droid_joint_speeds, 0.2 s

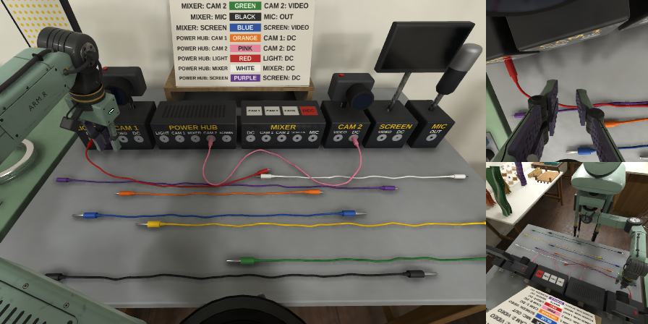R joints -79 103 83 87 -93 -94 6, 707 348 911, 10 14 -98, -24 -96 -16, 24. Torso joints 592. Base. Head 0 46. Camera 236 0 1323, 70 0 -72, 0 -100 0

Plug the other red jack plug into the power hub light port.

[0.04, 0.00, -0.12, 0.50, -0.16, -0.05, -0.08, 0.80, -0.001, 0.000, 0.000, 0.00, 0.00, 0.00]
